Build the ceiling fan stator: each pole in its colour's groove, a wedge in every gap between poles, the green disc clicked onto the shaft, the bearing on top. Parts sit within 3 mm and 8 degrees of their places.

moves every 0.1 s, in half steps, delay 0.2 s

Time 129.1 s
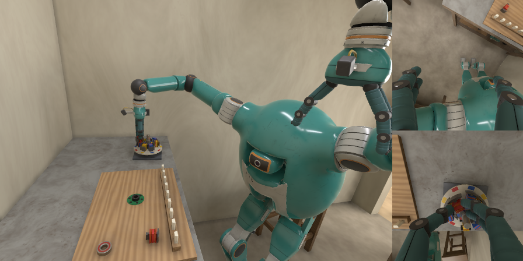C520 R438592472500600500471500596015t500485646i512513647m488523646e495530520 L571526336500600501440499580126t500575645i512426647m488426647e623504299

R502500499503502500500
R503500500503506500500
R503502500503508500500
R503506500503508500500
R503516500
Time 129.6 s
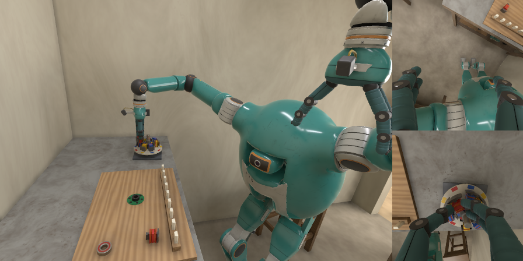C520 R439592472500600501474499597015t500485646i512513647m488523646e495530520 L571526336500600501440499580126t500575645i512426647m488426647e623504299

R503524500
R501526502
R500526500500498500500
R500518500
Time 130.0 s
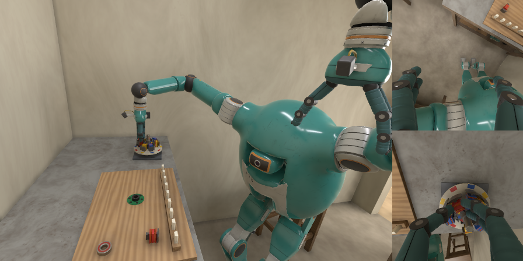C520 R439596473500600503477498597015t500485646i512513647m488523646e495530520 L571526336500600501440499580126t500575645i512426647m488426647e623504299

R500510500500498500500
hold
hold
hold
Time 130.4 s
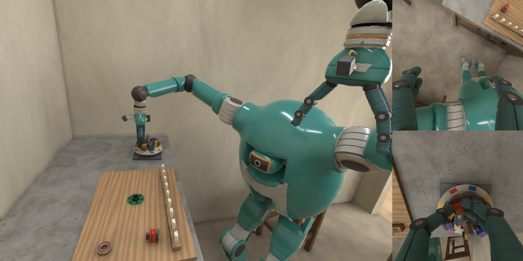C520 R439599473500600503475497597015t500485646i512513647m488523646e495530519 L571526336500600501440499580126t500575645i512426647m488426647e623504299

Rt500500499i500499500
R500496500t500499500i500499500
R500484500t500499500i500501500m500502500
R500474497500498500500t500498500i500502499m500503500e504504505
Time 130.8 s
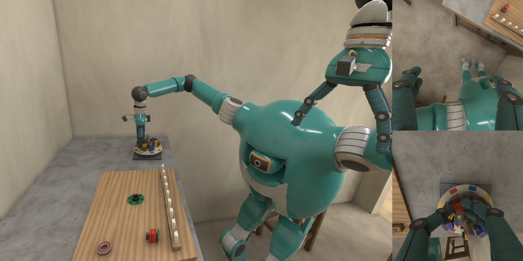C520 R439599473500600503475497597017t500484646i512514648m488523646e495530519 L571526336500600501440499580126t500575645i512426647m488426647e623504299

R506472488500492500500t500497500i500504499m500505500e498506501
R510474471500482500500t500491499i500510499m500507500
R519484438500462500500t500493499i500508500m500504500
R531496408500442497500m500501500
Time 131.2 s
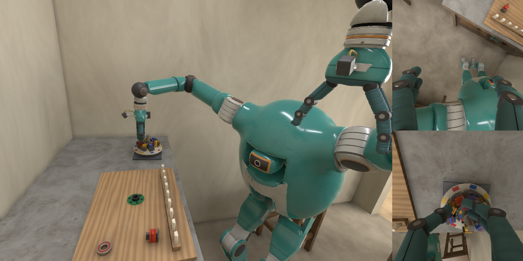C520 R440594471500600502471498596023t500482647i512517647m488526647e495531520 L571526336500600501440499580126t500575645i512426647m488426647e623504299

R537500387500430497500m500496500
R541500382499426498500m500494500
R541500379499424498500m500494500
R540500380499426498500
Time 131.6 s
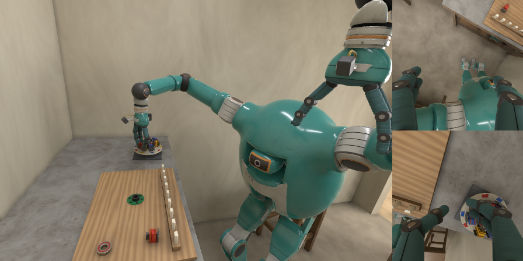C520 R445593454500600503438498579033t500476646i512523647m488529647e488529513 L571526336500600501440499580126t500575645i512426647m488426647e623504299

R540500380499426498500e452484412
R541500379499426498500e458482410
R540498380496426498500e463486404
R538498379497424497500e467492396
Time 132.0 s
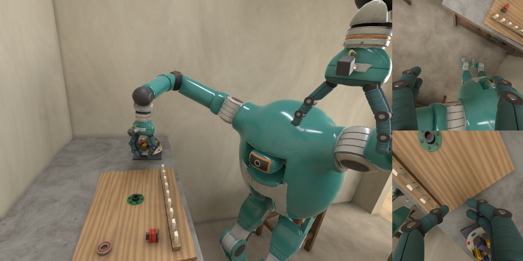C520 R455593424500600502403499526031t500475646i512523647m488523647e477526496 L571526336500600501440500580126t500575645i512426647m488426647e623504299

R541500379499424498500e473496391
R540500380497426500500e480502390
R540500380497426500500e489502385
R540500380497424500500e498504383
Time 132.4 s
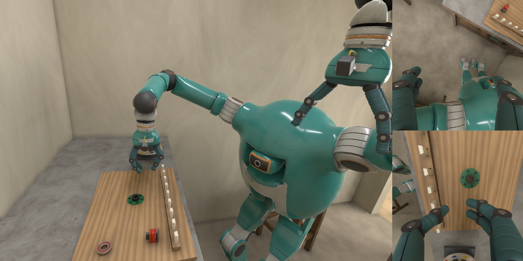C520 R464593397500600501405500470031t500475646i512523647m488523647e470524473 L571526336500600501440499580126t500575645i512426647m488426647e623505299

R541500379497424500500e505512383
R540504380497426500500e514516383
R536518386498428501500e522520387
R535532394498432501500
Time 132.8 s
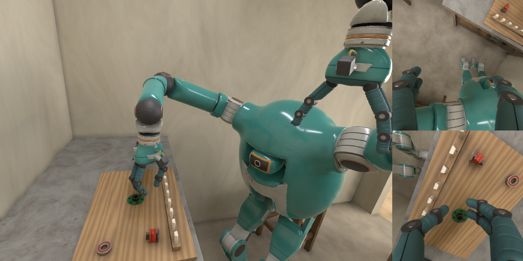C520 R473593371500600501436500423031t500475646i512523647m488523647e469525447 L571526336500600501440499580126t500575645i512426647m488426647e623504299

R526536425497452500500
R515530452497470500500
R505516478498486501500
hold
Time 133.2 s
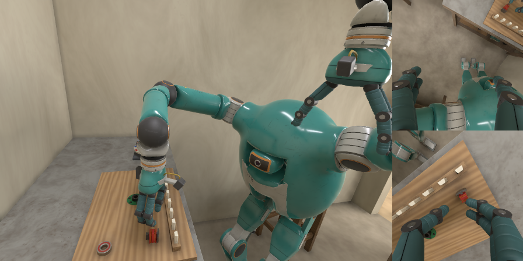C520 R479599351500600500474500404031t500475646i512523647m488523647e474531426 L571526336500600501440499580126t500575645i512426647m488426647e623504299

R500500500500500500500
hold
hold
R498506501
R497514500
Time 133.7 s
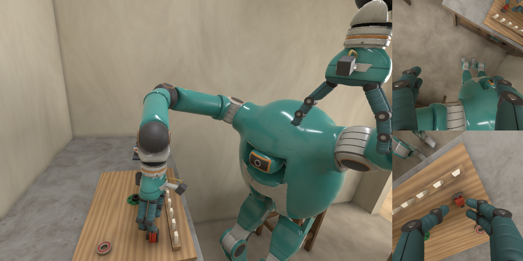C520 R479600349500600500477500403031t500475646i512523647m488523647e475533423 L571526336500600501440499580126t500575645i512426647m488426647e623504299

R496528498
R497538497
R499532498
R499518498
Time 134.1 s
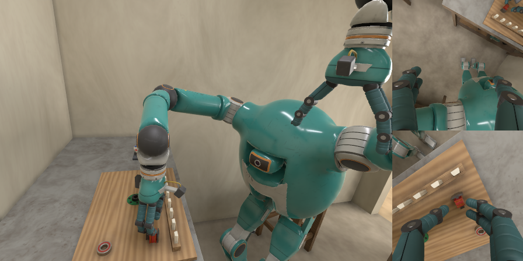C520 R479603349500600500477500403031t500475646i512523647m488523647e475534423 L571526336500600501440499580126t500575645i512426647m488426647e623504299

R500510500
hold
hold
hold
